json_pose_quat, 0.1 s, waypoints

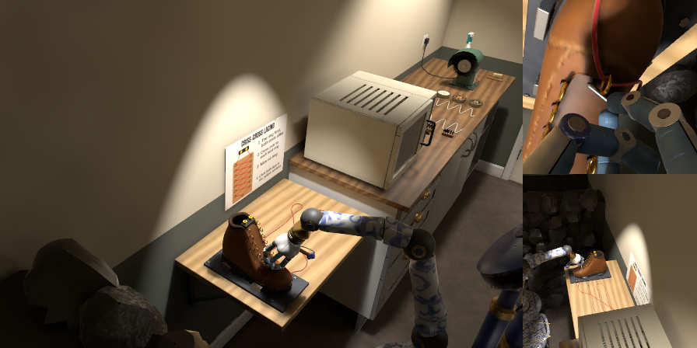R 610 60 915, 46 12 -88, 9 98 18, 14, tips 0 28 102, 5 3 146, -10 5 145. Base. Camera 121 1125 2038, 38 -75 -54, -87 -48 5
{"arm": {"position": [0.610, 0.060, 0.915], "rotation": [0.232, 0.066, 0.967, 0.078], "gripper": 0.014, "thumb": [0.000, 0.028, 0.102], "index": [0.005, 0.003, 0.146], "middle": [-0.010, 0.005, 0.145]}, "base": [0.000, 0.000, 0.000]}

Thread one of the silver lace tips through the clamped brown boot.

{"arm": {"position": [0.612, 0.060, 0.914], "rotation": [0.233, 0.066, 0.967, 0.079], "gripper": 0.016, "thumb": [0.000, 0.028, 0.101], "index": [0.003, 0.005, 0.146], "middle": [-0.009, 0.005, 0.147]}}
